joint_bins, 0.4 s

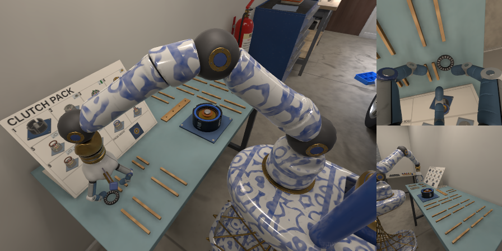R joints -28 46 20 76 -16 61 4, 488 359 59, -1 -1 -100, 69 72 -1, 51, tips 0 -34 134, 29 17 135, -29 17 135. Torso joints 521. Base. Camera 117 472 604, 42 -59 -69, -82 -58 0

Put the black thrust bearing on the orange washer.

122 139 124 121 128 122 139 92 128 128 128 128 128 128 128 128 128 128 128 128 128
